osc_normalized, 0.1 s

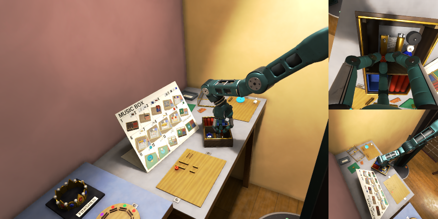R 261 -393 42, 2 -4 -100, 70 -71 4, 10, tips 0 -13 151, 12 7 151, -12 7 151. Base. Camera 727 496 734, -17 -86 -48, -96 25 -10

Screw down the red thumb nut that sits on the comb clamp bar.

[0.000, 0.000, 0.000, 0.003, -0.003, -0.320, 1.00, 0.000, 0.000, 0.000, 0.000, 0.000, 0.000, 0.000, 0.000, 0.000, 0.000, 0.000, 0.000]
